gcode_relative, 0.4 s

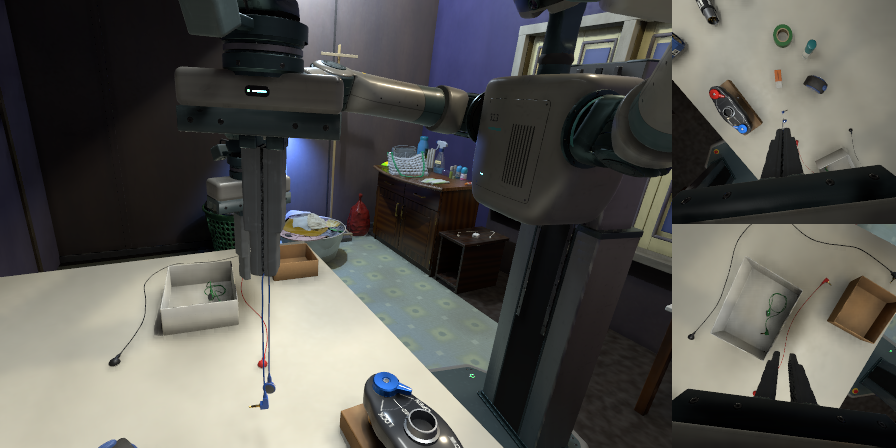R 682 102 87, 0 0 -100, -90 -44 0, 17. L 674 376 232, 0 0 -100, 96 -27 0, 1. Camera 692 700 383, -24 -91 -33, -97 24 5

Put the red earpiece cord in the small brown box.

T1 G91 G1 X-5.9 Y-3.2 Z-51.8 A-0.1 B0.0 C-2.4 S13.5
T2 G91 G1 X0.0 Y-0.1 Z0.0 A0.0 B0.0 C0.0 S4.0
